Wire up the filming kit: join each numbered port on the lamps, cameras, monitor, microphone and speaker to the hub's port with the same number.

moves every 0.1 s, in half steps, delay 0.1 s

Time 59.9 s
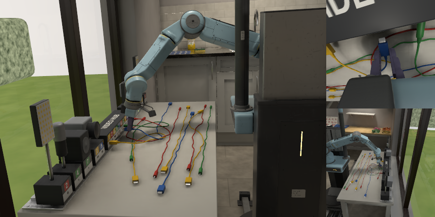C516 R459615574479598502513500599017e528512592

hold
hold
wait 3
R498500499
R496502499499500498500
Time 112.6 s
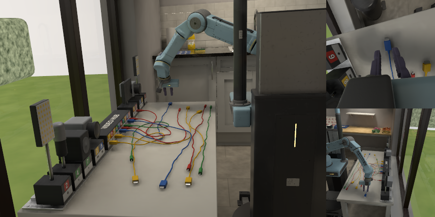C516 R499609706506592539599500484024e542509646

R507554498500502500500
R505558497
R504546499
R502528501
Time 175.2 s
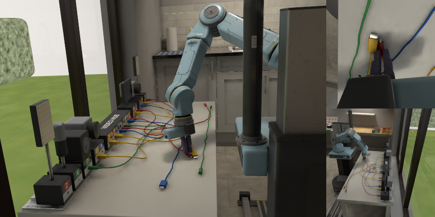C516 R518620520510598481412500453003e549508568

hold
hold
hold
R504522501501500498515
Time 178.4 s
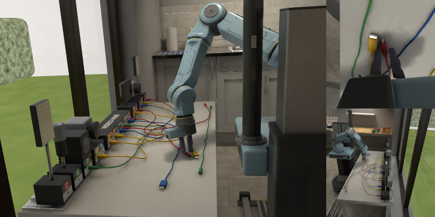C516 R519620521510598482411500455018e549507568

R500522500500502500482
hold
R500522500499500502500
hold
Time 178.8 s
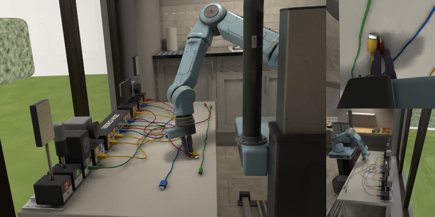C516 R519620520510598482411500455006e549507567

hold
hold
hold
hold
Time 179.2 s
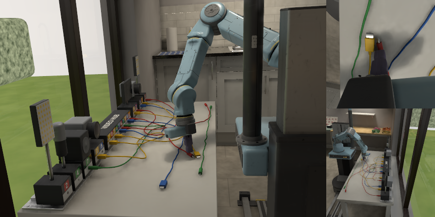C516 R519620520509598482411500455000e549506567

hold
hold
hold
R502524501499500498515
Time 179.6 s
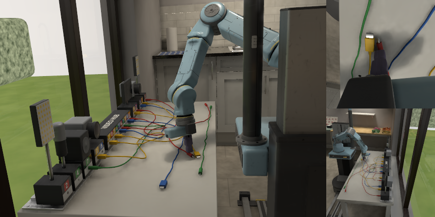C516 R519620520509598482411500455000e549506567

hold
hold
hold
R501502498
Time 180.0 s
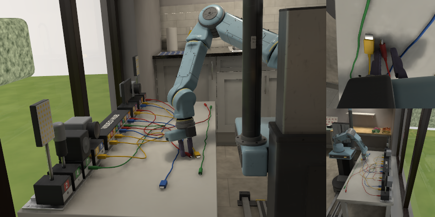C516 R519622521510598481411500455021e548509568

hold
R501498498
R501490498
R500478500
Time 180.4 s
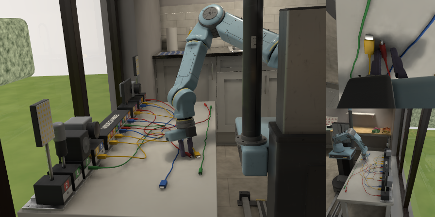C516 R519621520510598481411500455021e548508568

R499468502
R499466502
R501472498
R501484498
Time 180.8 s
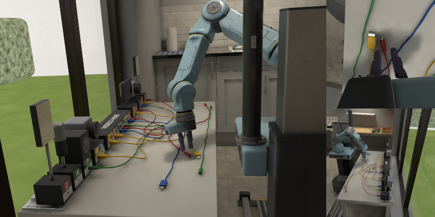C516 R519614520510598481411500455021e552503567

R500494500
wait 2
R500500500
R500504500500500500497
R502510501
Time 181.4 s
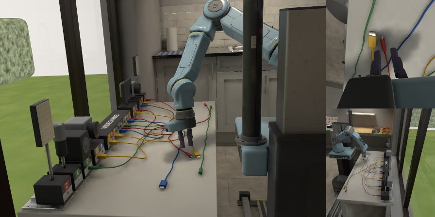C516 R519614520510598481411500455021e552502567

R502520499
R502532499e487524503
R502536499e483528502
R502528499e485520500
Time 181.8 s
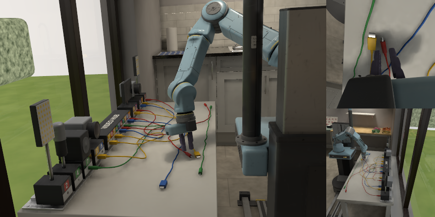C516 R520620520510598481411500455018e549507568

R500518500e490512499
Re494510498
R500502500
R500500500500500500491
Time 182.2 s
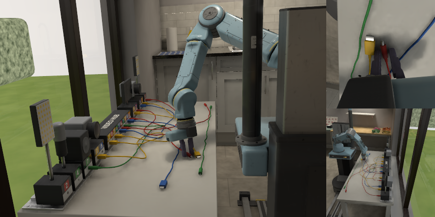C516 R520622520510598481411500455018e548509568

R500500500500500500482
hold
hold
hold
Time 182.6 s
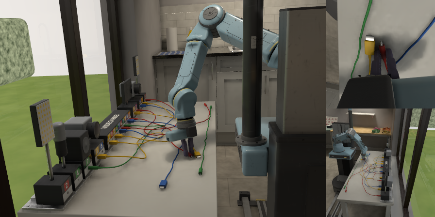C516 R520622520510598481411500455011e548509568

hold
hold
hold
Re503506505
Re508514515
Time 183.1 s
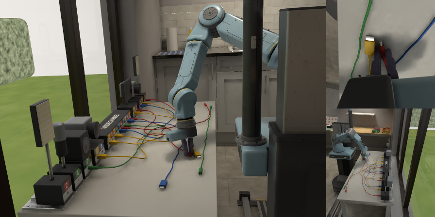C516 R520622520510598481411500455010e549509568

R500502500e512522524
R500498500e511518522
R500484500e509492505
R499466498e514472495
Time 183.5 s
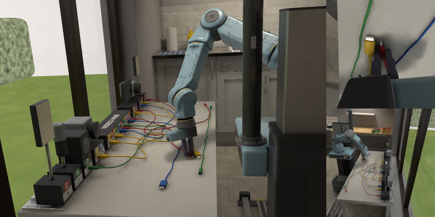C516 R520622520510598481411500455010e551511572

R497448495500502500500
R490442491500510500500
R474450474500522500500
R456464455500536500500
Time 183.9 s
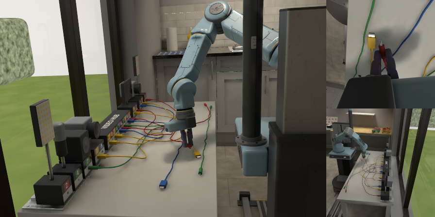C516 R517610517508598481407500463010e554503569

R438482438500552500500
R427496426500562500500
R420502420499564502500
R418500418499568502500
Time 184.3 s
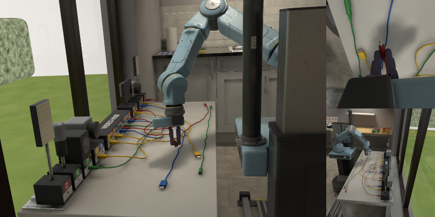C516 R501608502499598479400500506010e542502556

R418500420499568502500e441502420
R418500420499568502500
R418502420500570500500
R420502420500568500500
